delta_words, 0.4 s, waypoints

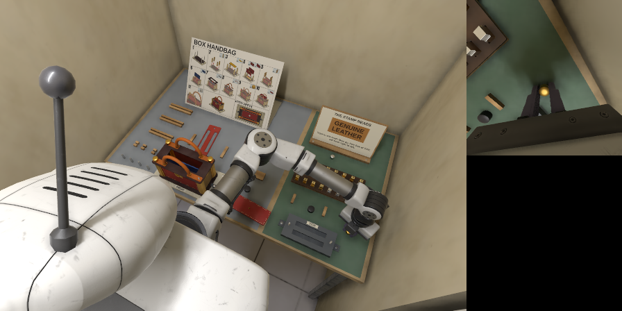R 363 994 320, 0 100 0, 65 0 -76, 19. Base. Camera 1007, -4 84 54, 100 4 0

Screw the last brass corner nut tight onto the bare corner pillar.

R left 2 up 17 away 1 tipaway 0 close 19 B500500500
